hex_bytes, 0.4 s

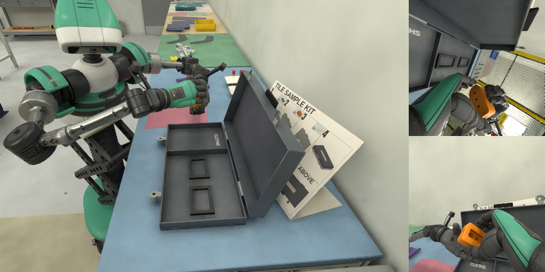R -43 344 738, 20 50 84, 92 -39 1, 42, tips 15 17 124, 21 74 125, 4 75 125, -13 75 122, -27 70 109. L -30 362 760, -34 -43 -84, -32 -78 53, 96, tips 15 12 123, 21 -105 125, 4 -107 126, -13 -107 122, -27 -102 104. Base. Camera 627, 0 58 81, 100 0 0

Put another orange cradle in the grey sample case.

7CB77B6A681179C83CB798007E580D7FF80D80980080080080080080080080080080183E53484B70E86E0008007F080980182580C80080C7FF7FF81380080281780D800800800
